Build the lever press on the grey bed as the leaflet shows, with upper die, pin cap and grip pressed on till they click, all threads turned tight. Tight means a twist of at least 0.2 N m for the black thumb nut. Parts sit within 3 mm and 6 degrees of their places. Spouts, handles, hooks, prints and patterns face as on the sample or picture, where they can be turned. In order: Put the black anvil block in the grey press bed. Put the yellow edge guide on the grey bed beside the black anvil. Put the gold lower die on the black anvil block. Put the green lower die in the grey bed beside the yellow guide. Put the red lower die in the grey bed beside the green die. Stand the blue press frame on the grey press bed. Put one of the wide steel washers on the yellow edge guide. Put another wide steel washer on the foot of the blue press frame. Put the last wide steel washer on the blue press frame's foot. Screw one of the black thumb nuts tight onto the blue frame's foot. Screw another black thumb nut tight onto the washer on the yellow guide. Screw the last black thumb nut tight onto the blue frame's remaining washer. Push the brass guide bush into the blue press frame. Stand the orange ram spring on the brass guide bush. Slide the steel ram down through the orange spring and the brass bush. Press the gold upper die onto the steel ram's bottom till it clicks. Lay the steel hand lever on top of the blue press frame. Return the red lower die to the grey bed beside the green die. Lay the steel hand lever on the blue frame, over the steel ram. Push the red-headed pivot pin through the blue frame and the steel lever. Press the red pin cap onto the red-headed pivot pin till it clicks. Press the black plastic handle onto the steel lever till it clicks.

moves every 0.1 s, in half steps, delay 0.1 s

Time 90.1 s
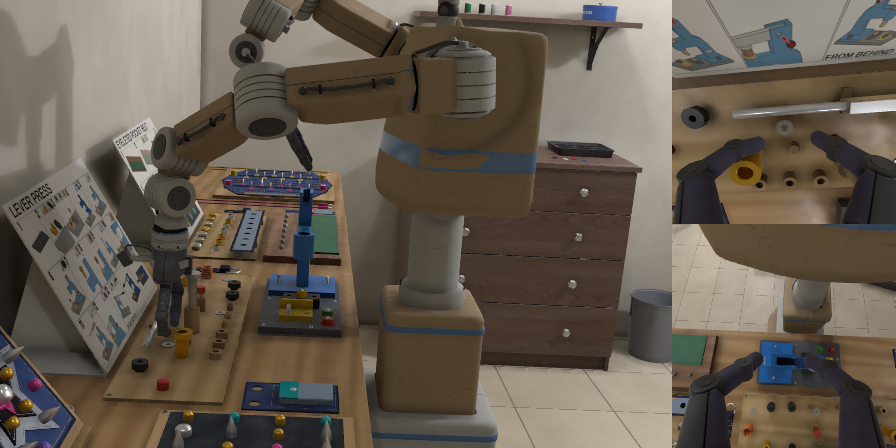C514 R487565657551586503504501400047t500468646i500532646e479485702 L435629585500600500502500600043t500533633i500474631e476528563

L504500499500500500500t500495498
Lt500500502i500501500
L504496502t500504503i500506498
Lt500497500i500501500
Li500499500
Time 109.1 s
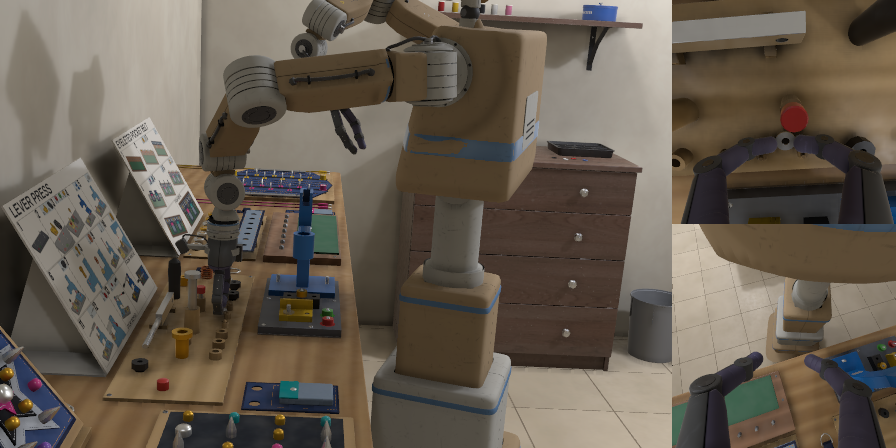C514 R512565713549586485469501405047t500467646i500532646e520486759 L451633628500600500500500600016t500518630i500485630e469526591

L530448548501510494500
L547446573499514493500
L562450591498518491500
L568458599500520490500
L572468598501520489500
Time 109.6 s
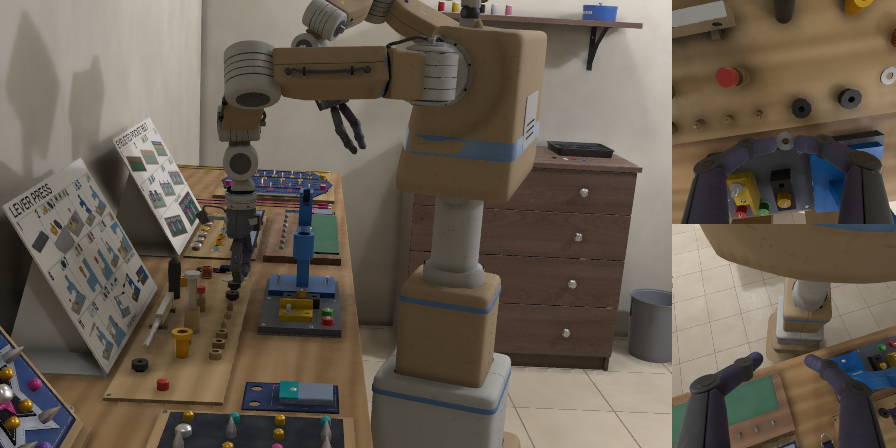C514 R512565714549586485469501405047t500467646i500532646e520486759 L463621647506600500513499599016t500518630i500485630e466520603

L568478589501518492500
L555490574502512493500
L542500556502508496500
L526510533
L514514514
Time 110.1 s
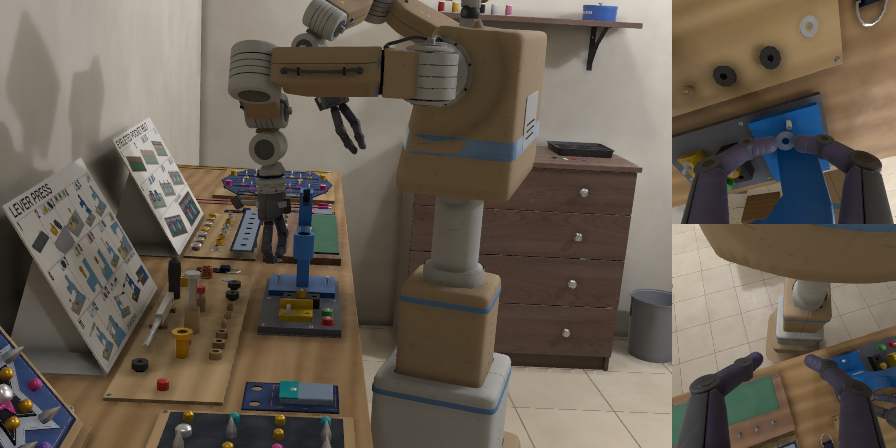C514 R512565714549586485469501405047t500467646i500532646e520486758 L475620664510599500523498597016t500518630i500485630e467522618

L504512505
hold
L502500499
hold
hold
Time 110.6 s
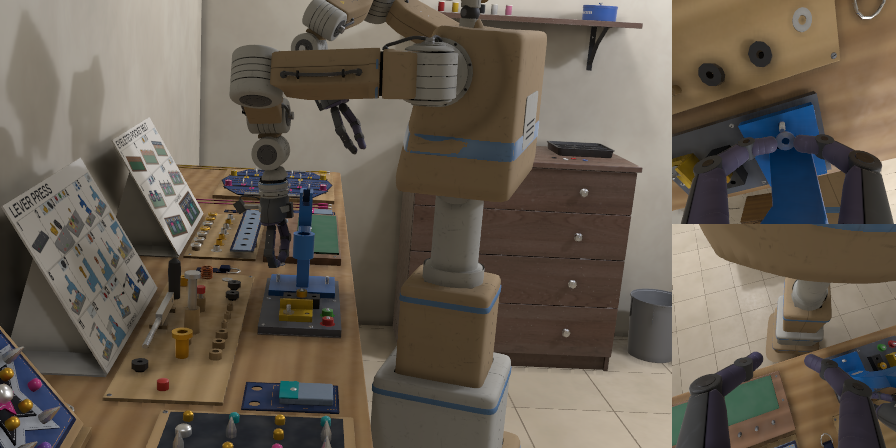C514 R512565714549586485469501405047t500467646i500532646e520486759 L475622664511599500523497597016t500518630i500485630e467523619

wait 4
L503498498
hold
hold
Lt500496498i500504499
hold
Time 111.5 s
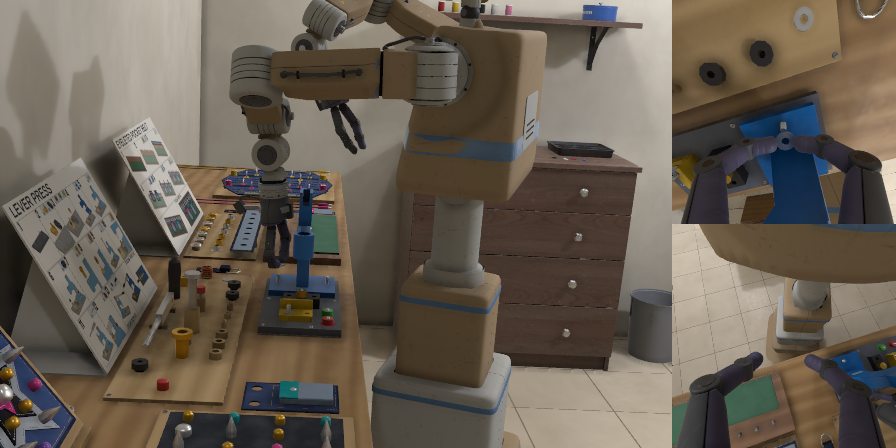C514 R512565714549586485469501405047t500467646i500532646e520486759 L475622664511599500523497597016t500518630i500485630e467523618

hold
hold
hold
L503500500
L500504500
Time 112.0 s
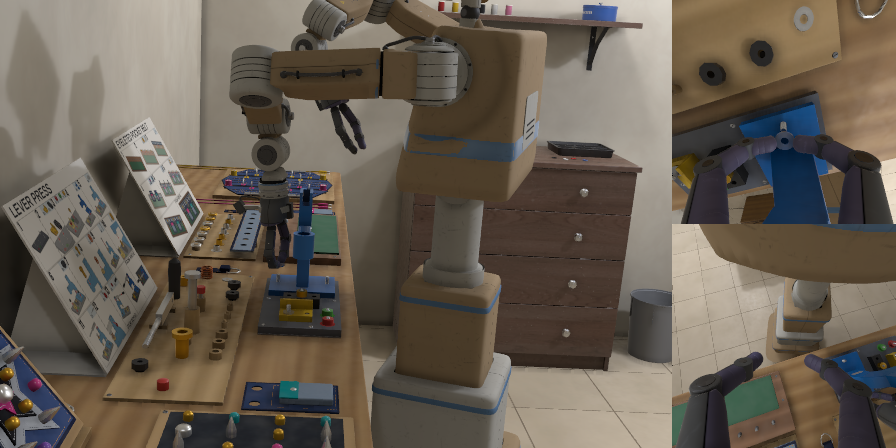C514 R512565714549586485469501405047t500467646i500532646e520486759 L475622664511599500523497597016t500517629i500485631e467523618

L500508500
L500508500498500501500
L502508499
L502508499
L503510500
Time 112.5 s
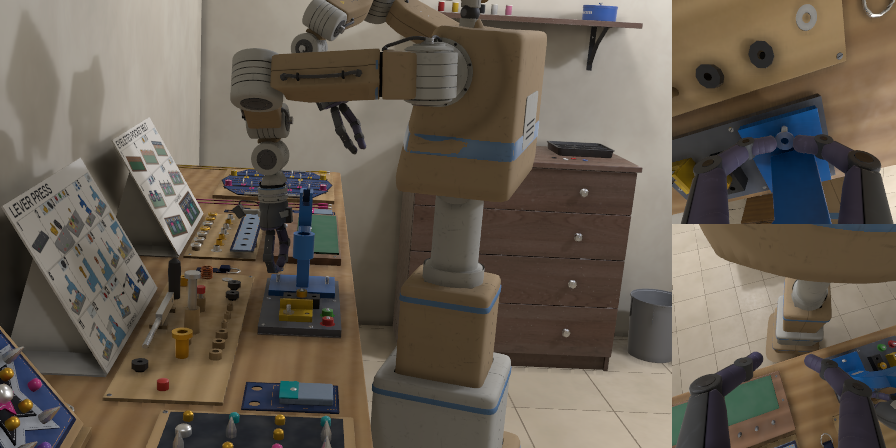C514 R512565714549586485469501405047t500467646i500532646e520486759 L475625664510599499523498597016t500517629i500485631e467525619

L503510500
L503508500t500497499i500506498
L502508499
L502508499
L502510499
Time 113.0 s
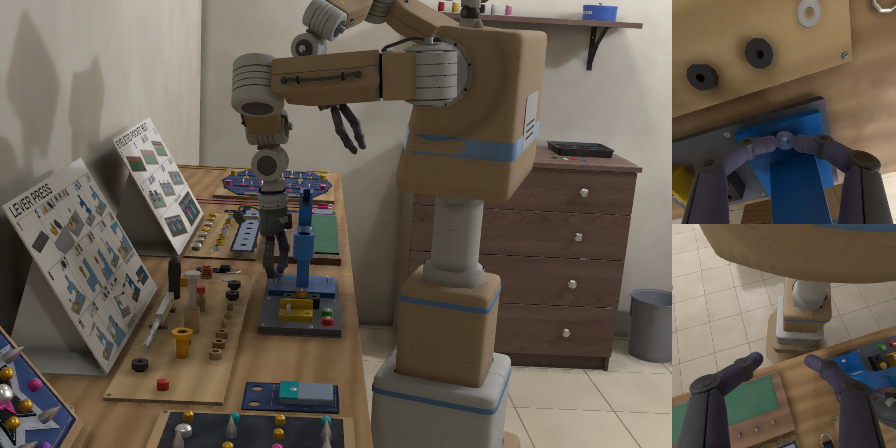C514 R512565714549586485469501405047t500467646i500532646e520486759 L475628664510599499523498597016t500518630i500485631e467527620

L503508500
L503508500
L503504500
hold
hold
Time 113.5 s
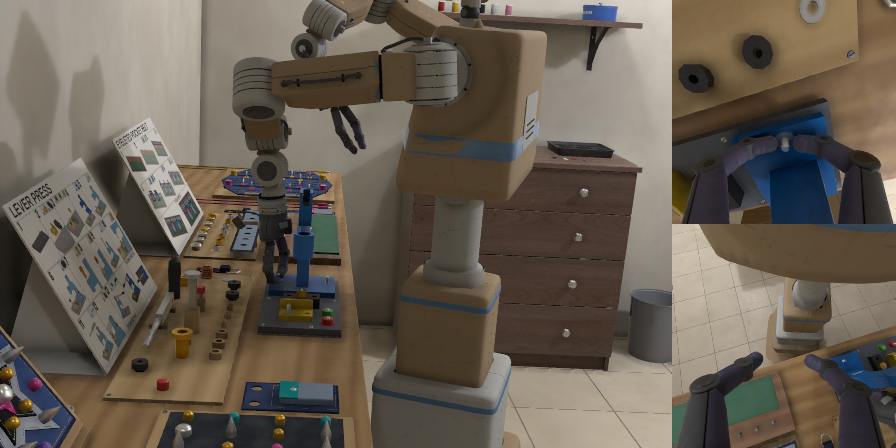C514 R512565714549586485469501405047t500467646i500532646e520486759 L475630664510599499523498597016t500518630i500485631e468529620

Lt500498499i500503499
Lt500500499i500501500
L503496500t500502500i500498500
Lt500505500i500495500
Lt500506500i500491500
Lt500504500i500493500
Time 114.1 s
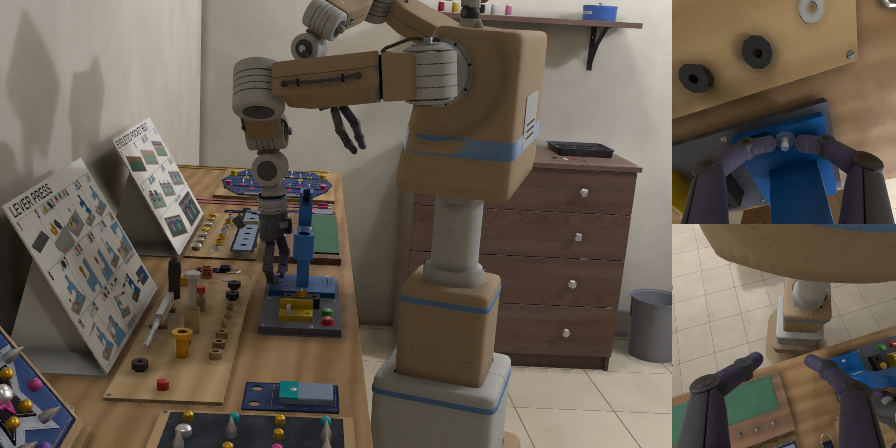C514 R512565714549586485469501405047t500467646i500532646e520486759 L475630664510599499523498597022t500521630i500483631e468529620

Lt500501500
hold
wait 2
L503490500
L503476500
L495462504501504502500
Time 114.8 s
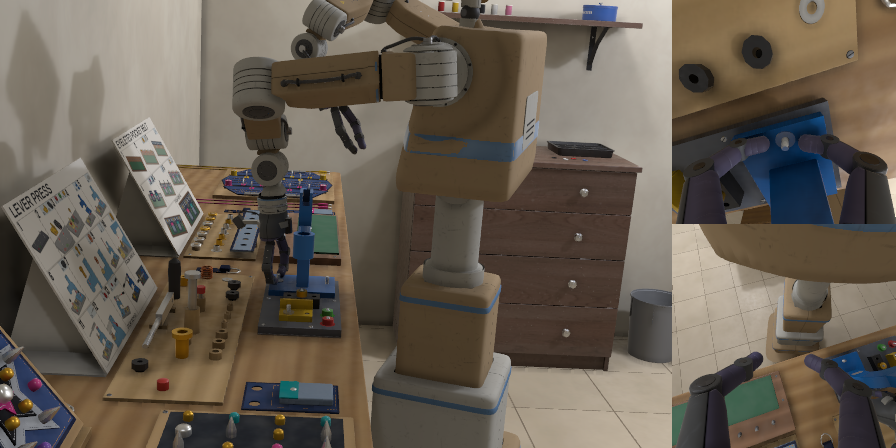C514 R512565714549586485469501405047t500467646i500532646e520486759 L475629664510599500523498597029t500523630i500477631e467527620

L483458508501510502500e498462507
L460466521501518504500e501466527
L436482535501528507500
L419498546502536509500
L412512549503538510500
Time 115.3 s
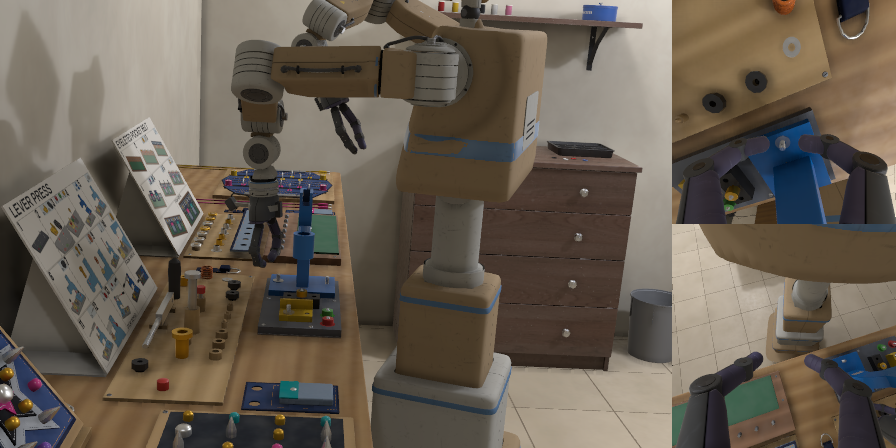C514 R512565713549586485469501405047t500467646i500532646e520486758 L465622669507600499538498592029t500523630i500477631e468521627

L419520543502534509500
L436524535502528509500
L462522523502520506500
L480522510501512504500
L494516502
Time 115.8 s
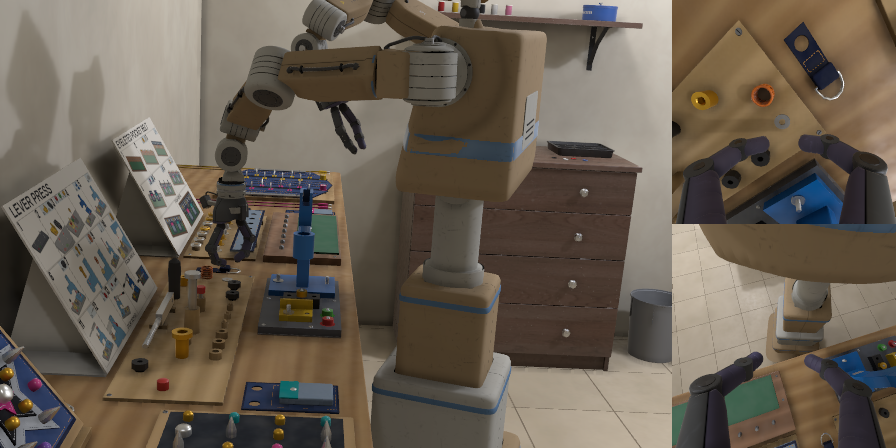C514 R512565714549586485469501405047t500467646i500532646e520486759 L448628678501600500560500580029t500523630i500477631e474527640

L502508499e507520505
L503502498
L503498498501500502500
hold
hold
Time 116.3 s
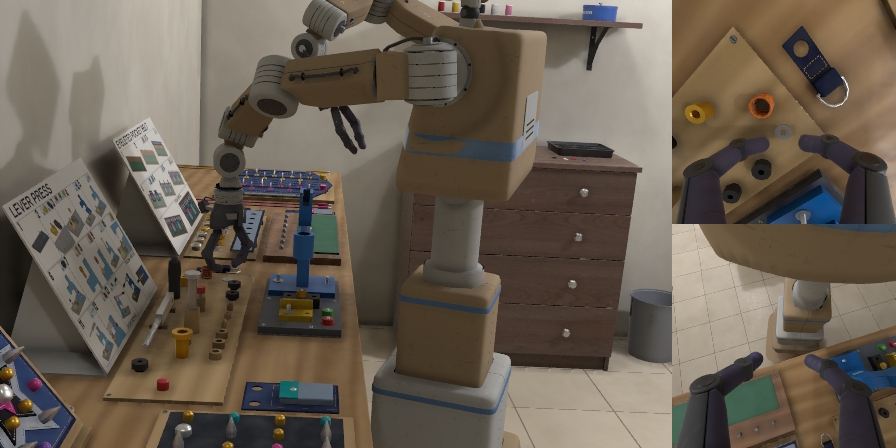C514 R512565714549586485469501405047t500467646i500532646e520486759 L447630678500600500561500579029t500523630i500477631e474529640

hold
hold
hold
L505498496
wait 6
L504512499t500501500i500499499
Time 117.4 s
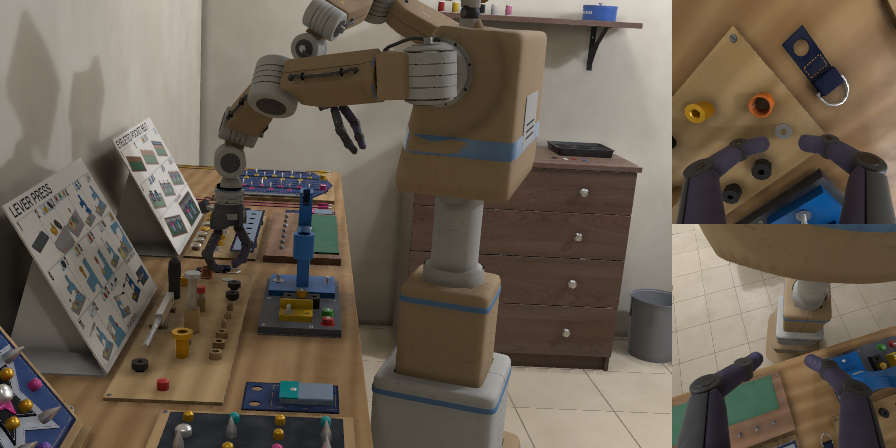C514 R512565714549586485469501405047t500467646i500532646e520486759 L447630678500600500561500580029t500523630i500477631e474529640

L504528499
L503530498i500499500
L503520498t500501500
L503508498
hold
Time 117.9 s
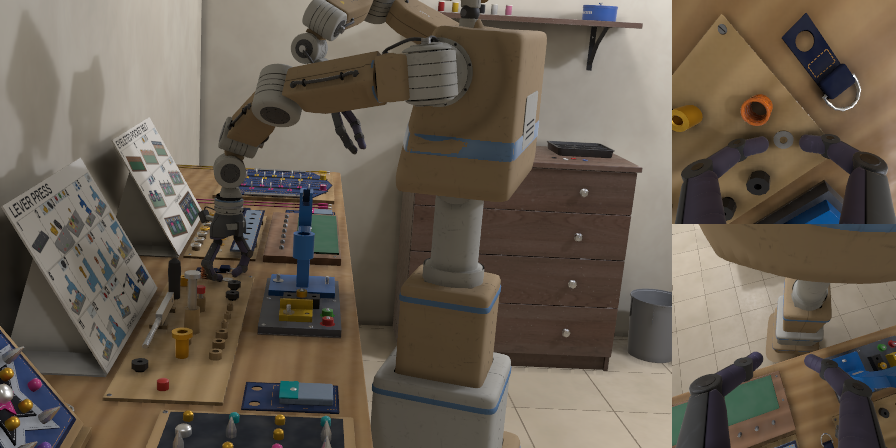C514 R512565714549586485469501405047t500467646i500532646e520486759 L447636678500600500561500580031t500524630i500476630e475534642

hold
Lt500495500i500505500
hold
hold
L503498498t500498501i500504501
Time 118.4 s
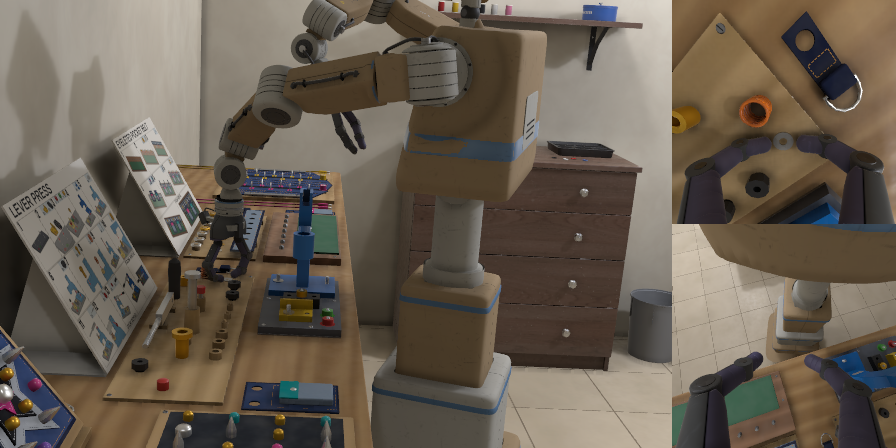C514 R512565714549586485469501405047t500467646i500532646e520486759 L447636678500600500561500579023t500520629i500480630e475534642

Lt500498501i500504501
L503498498t500503501i500504501
Li500505500
Li500505500
Lt500502500i500505500
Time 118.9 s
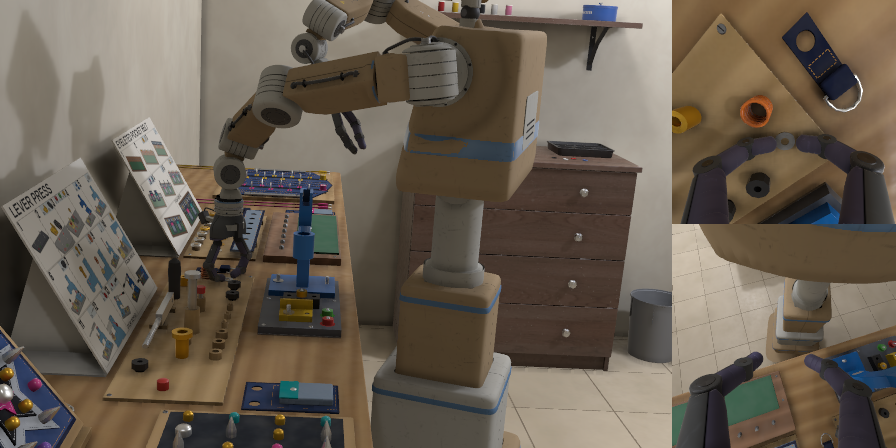C514 R512565714549586485469501405047t500467646i500532646e520486759 L447636678500600500561500580019t500521630i500485630e475534642

Li500505500
Li500504500
Li500502501
Lt500496500i500502499
Lt500494499i500504498
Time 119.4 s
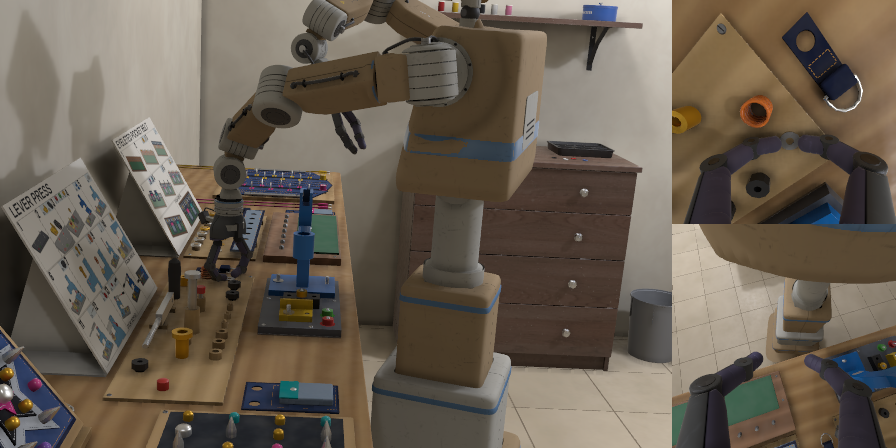C514 R512565714549586485469501405047t500467646i500532646e520486759 L447636678500600500561500580016t500522630i500490630e475534642

hold
Lt500494498i500506497
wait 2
L503490498
L505480496
L510462500
L521446504
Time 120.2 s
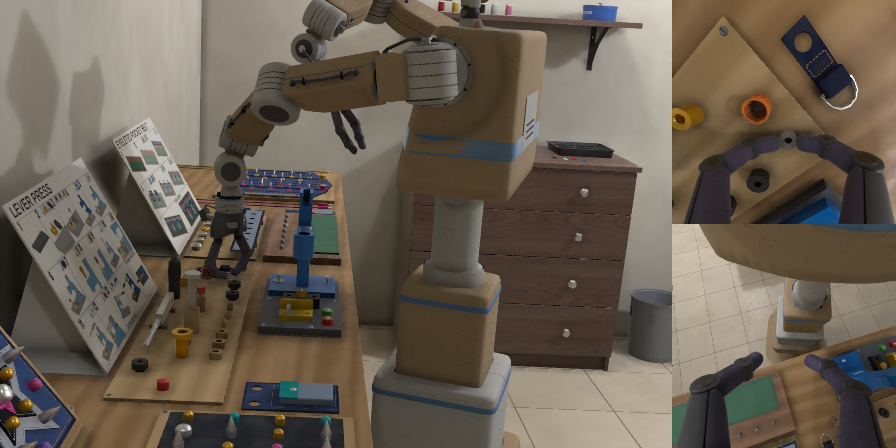C514 R512565714549586485469501405047t500467646i500532646e520486759 L448632678500600500561500580016t500520630i500488631e474531640

L547428511
L577420521499498498500
L603422524498494501500
L618434524498492501500
L630446520499486506500
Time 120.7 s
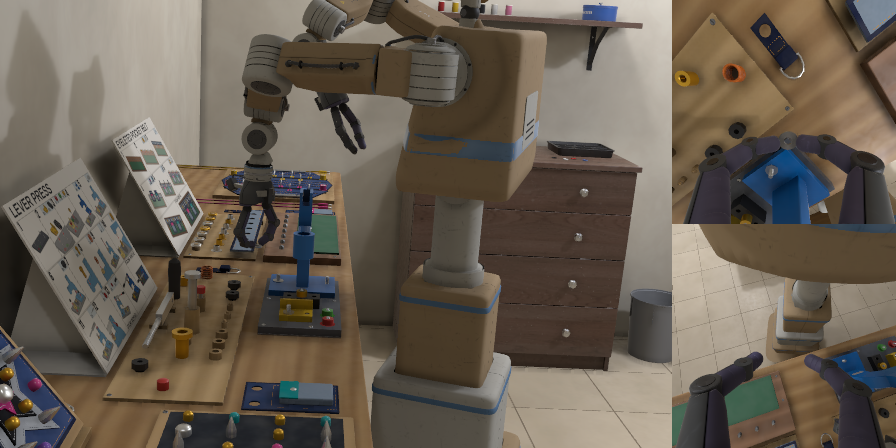C514 R512565714549586485469501405047t500467646i500532646e520486759 L468615683498600500558501581015t500520630i500488631e471518637

L632458513499482508500
L636468502499480511500e526472553
L635480490499484511500e536466566
L613496469e535474554
L588512451e522498531
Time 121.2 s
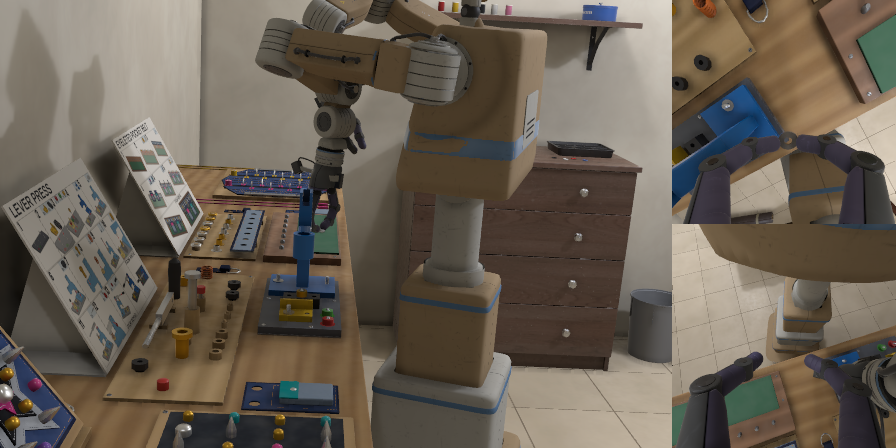C514 R513565714549586485469501405047t500467646i500532646e520486759 L500608683489599500547505588015t500520630i500488631e478511649

L549524433499500498500
L516534426
L484544428500502500500
L469548441
L473540463
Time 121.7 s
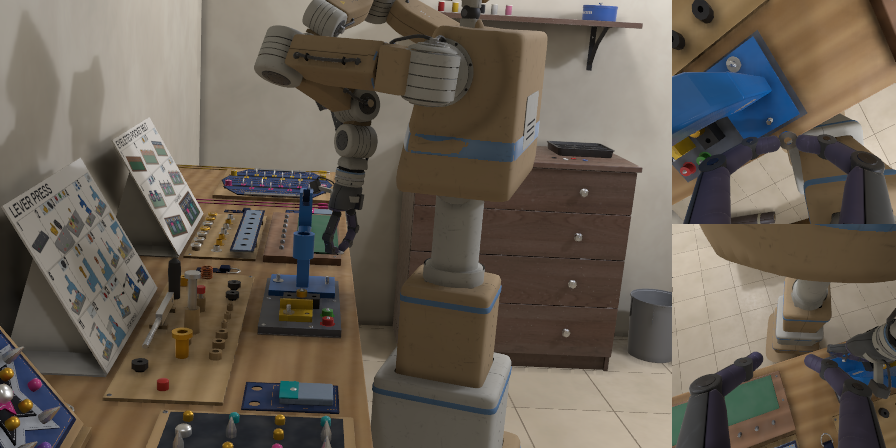C514 R512565714549586485469501405047t500467646i500532646e520486758 L502618666489599500548505588015t500520630i500488631e474518643

L486526483e488532471
L496514495e495526484
hold
L501500502
hold
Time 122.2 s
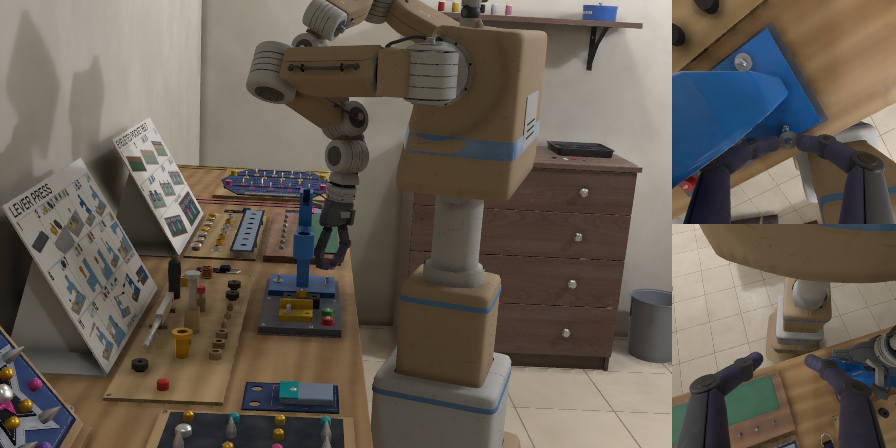C514 R512565714549586485469501405047t500467646i500532646e520486759 L500622664489599499548506588015t500520630i500488631e473523640

hold
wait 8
L502500499
L499504496497500500500
L498506494
L499508496
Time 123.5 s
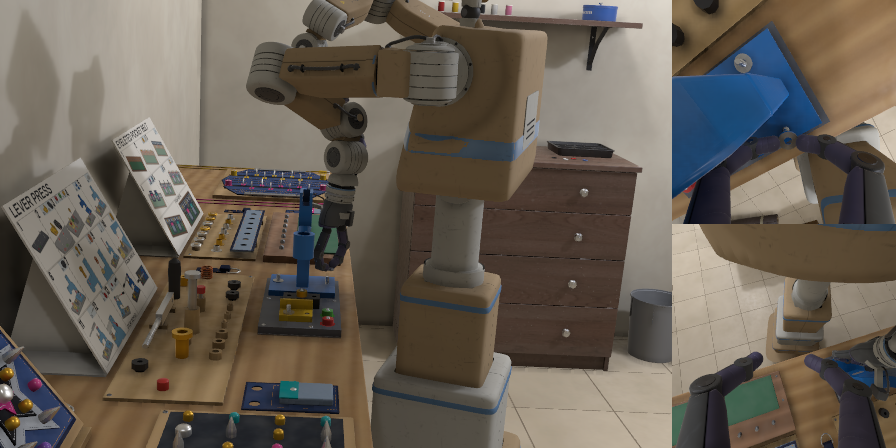C514 R512565714549586485469501405047t500467646i500532646e520486759 L500623664490599498548507588015t500520630i500488631e473523639

L500510497
L502510499
L502508499
L502508499
L502510499
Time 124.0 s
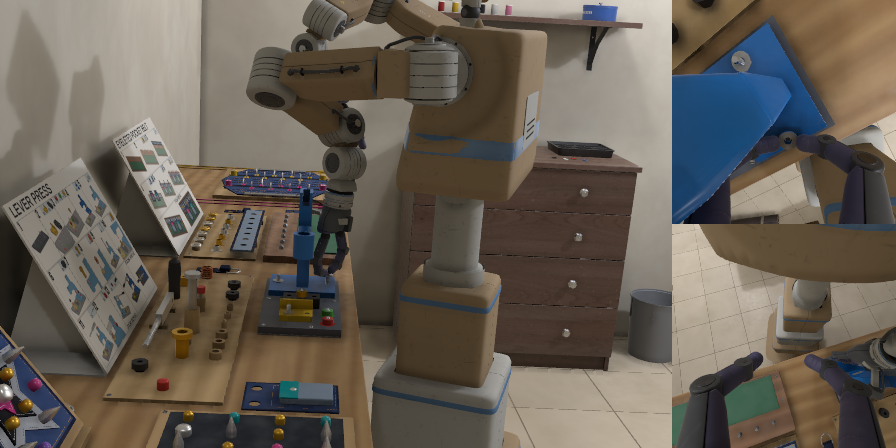C514 R512565714549586485469501405047t500467646i500532646e520486759 L499626664490599498548507588015t500520630i500488631e473526639

L502510499
L503508500
L503508500
L503508500
L502508499
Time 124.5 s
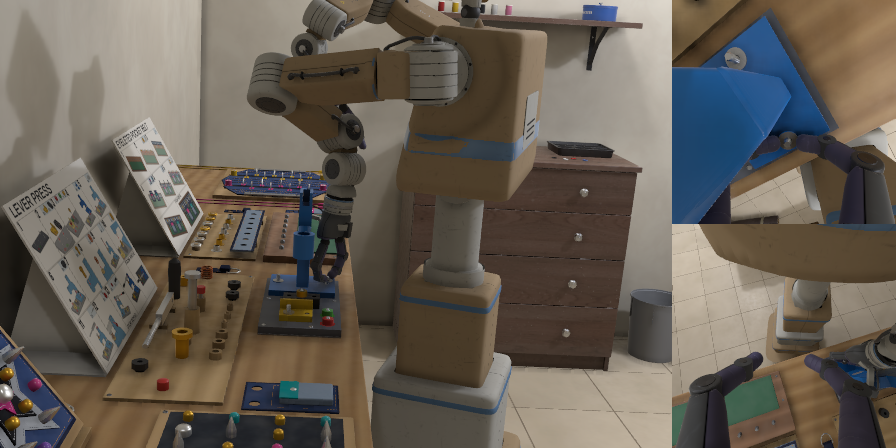C514 R512565714549586485469501405047t500467646i500532646e520486759 L499629664490599498548507588015t500520630i500488631e473528639

hold
L502500499
hold
hold
Lt500498499i500504498
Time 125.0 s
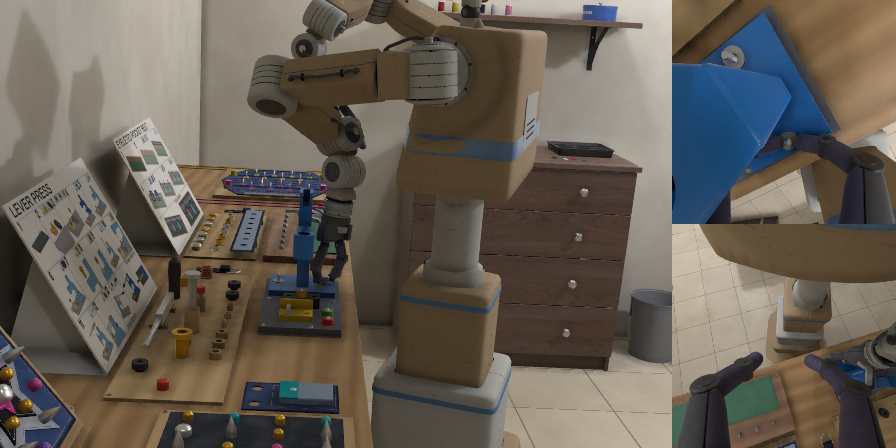C514 R512565714549586485469501405047t500467646i500532646e520486759 L499630664490599498548507588015t500520630i500488631e473529639

Lt500500501i500501500
Lt500502500i500498500
Lt500505500i500495500
Lt500509501i500488500
Lt500508501i500490500
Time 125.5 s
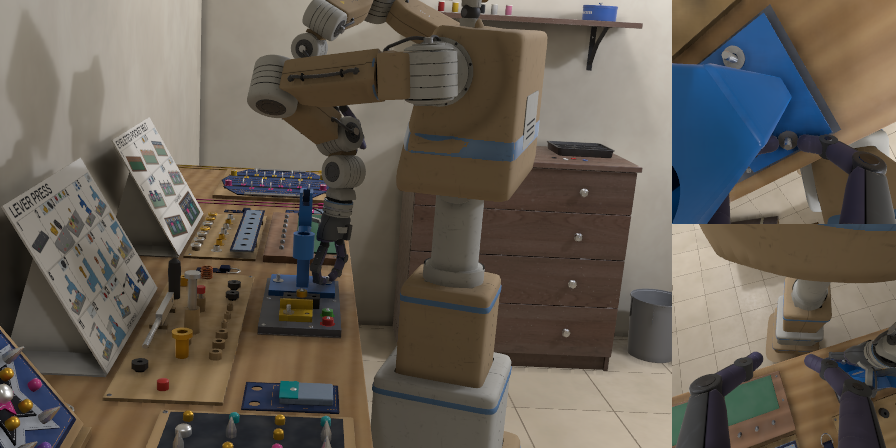C514 R512565714549586485469501405047t500467646i500532646e520486759 L499630664490599498548507588024t500524630i500484631e473529639

Lt500506501
Li500498499
Lt500502500
hold
L503490500
L503474500t500500501
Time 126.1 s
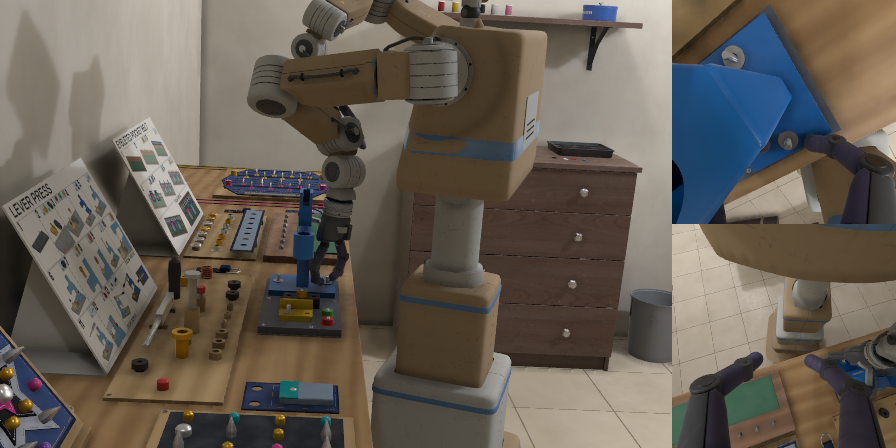C514 R512565714549586485469501405047t500467646i500532646e520486759 L499629664490599498548506588035t500529630i500478630e473528639

L510464510500498500500t500496500
L521460530500496497500t500494500
L529462559503486488500
L531460590507472477500t500497500
L518464603508464468500
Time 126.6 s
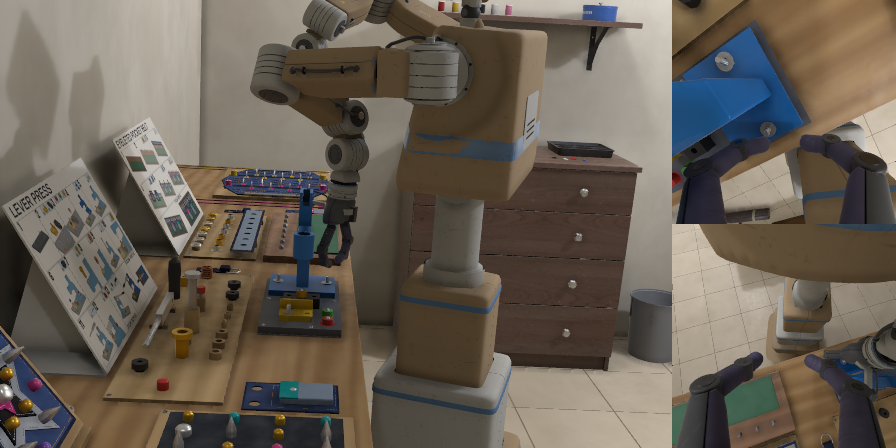C514 R512565714549586485469501405047t500467646i500532646e520486759 L503621672495600499542503591030t500524630i500478630e474524642

L495468601507460464500
L469476583507462464500
L446482555506466469500
L425490524504470476500
L408494493500474480500
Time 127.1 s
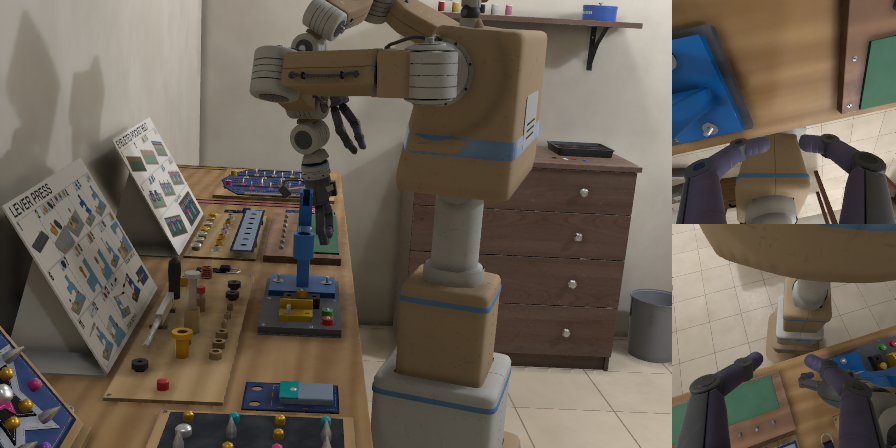C514 R512565714549586485469501405047t500467646i500532646e520486759 L495615694525597508506490599029t500523630i500478630e473524639

L405500457494480487500
L409504427491486495500
L424508404490494503500
L442510391489502511500
L464510393491508515500
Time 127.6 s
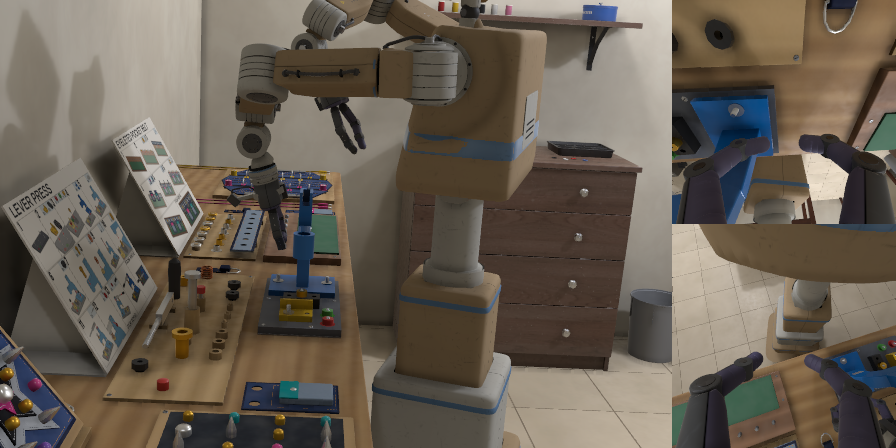C514 R512565714549586485469501405047t500467646i500532646e520486759 L474617675527596504496497600029t500523630i500478630e468522626

L477508403493510513500
L486504430496506508500
L488500456
L493496478498502501500
hold
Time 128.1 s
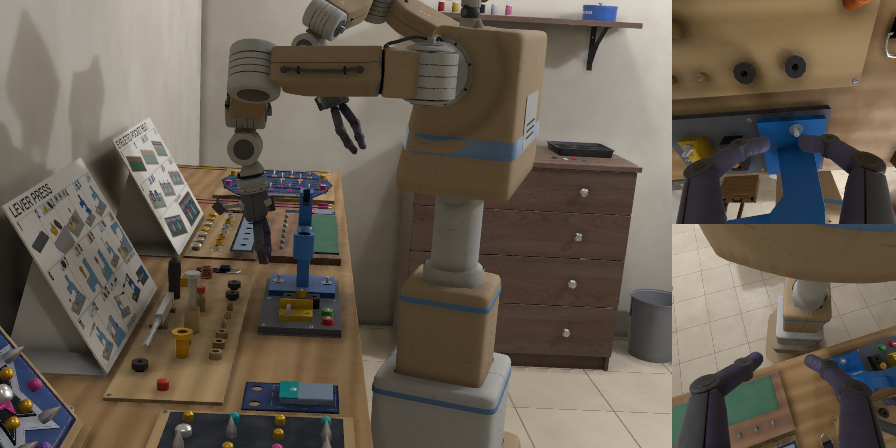C514 R512565713549586485469501405047t500467646i500532646e520486759 L469618659521598500501500600029t500523630i500478630e466520614

L502496499
L503498500
hold
Lt500502502i500498502
Lt500511510i500487511
Lt500531517i500468517
Lt500541514i500460514
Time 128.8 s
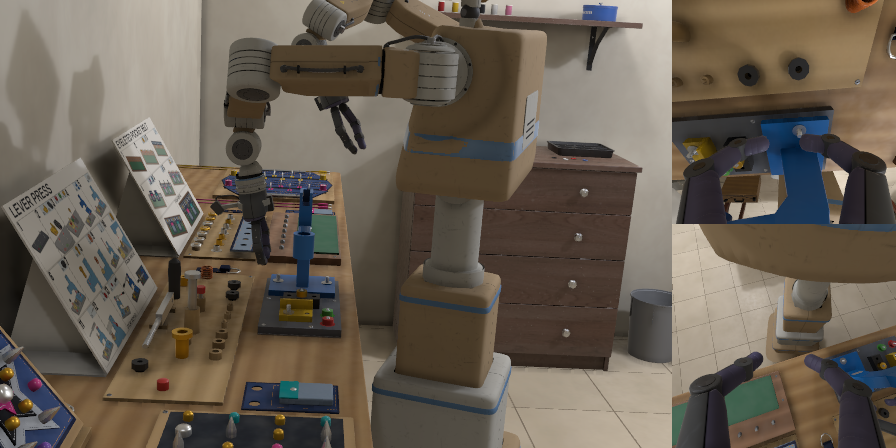C514 R512565713549586485469501405047t500467646i500532646e520486759 L469618658521598500501500600042t500530637i500471637e466520614

Lt500538506i500465506
Lt500523499i500476499
hold
Li500494499
hold
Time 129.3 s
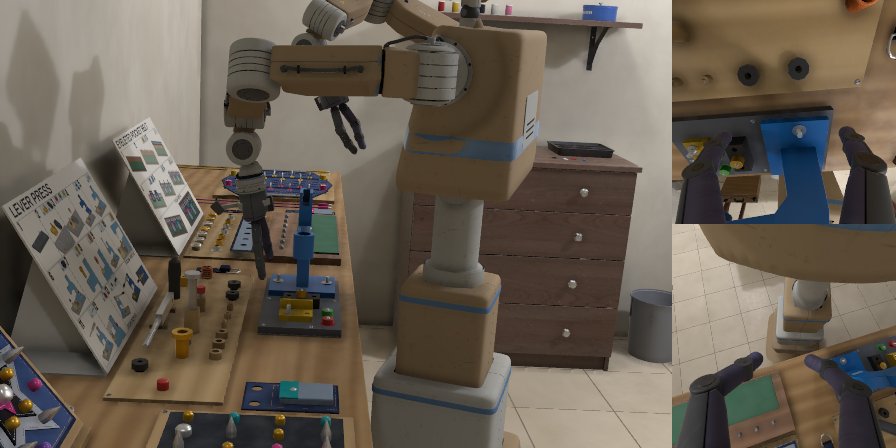C514 R512565713549586485469501405047t500467646i500532646e520486759 L469618658521598500501500600126t500574646i500428646e466520614

hold
L487502506t500488500i500513500
L469506512t500487500i500512500
L451514518t500488500i500511500
L442518523500498503500t500493500i500511500
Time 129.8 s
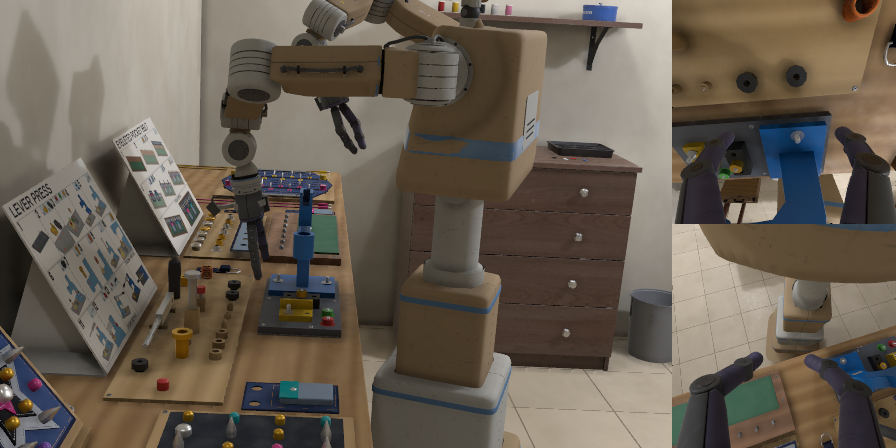C514 R512565713549586485469501405047t500467646i500532646e520486759 L464619660521598500501500600109t500563646i500437647e467522619

L443514522t500494500i500511500
L457508516t500495500i500511500
L475508510t500495500i500511500
L491508505t500493500i500511500
L500506500t500492500i500511500
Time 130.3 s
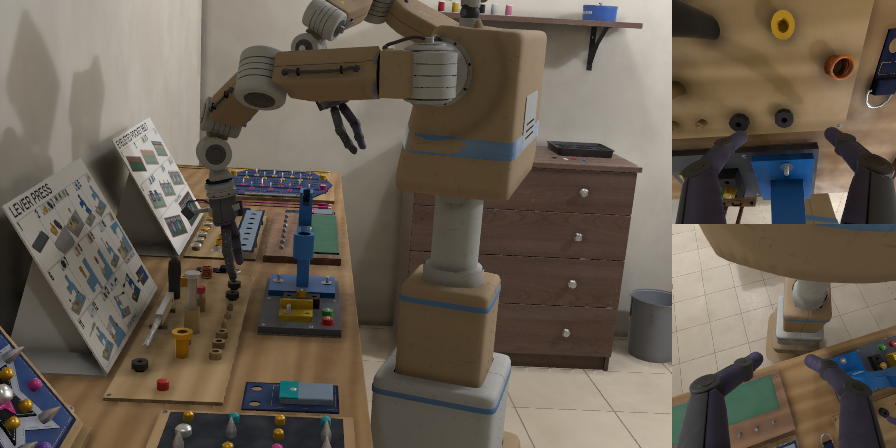C514 R512565714549586485469501405047t500467646i500532646e520486759 L453624664521598499501500600085t500554646i500452647e469525629

L502502499t500492500i500511500
Lt500492500i500512500
Lt500492500i500512500
Lt500492500i500511500
Lt500489500i500506500
